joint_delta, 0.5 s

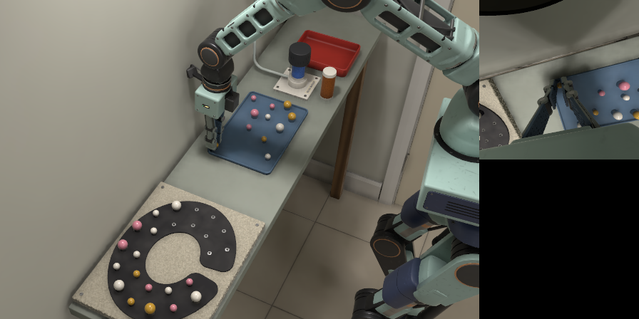R joints -17 50 -18 92 21 37 -5, 588 41 33, 7 -1 -100, -11 -99 0, 13. Torso joints 391. Base. Camera 164 1004 1108, 24 -63 -74, -94 -35 0

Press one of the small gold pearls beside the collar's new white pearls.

R484468489503487529513488 B500500500
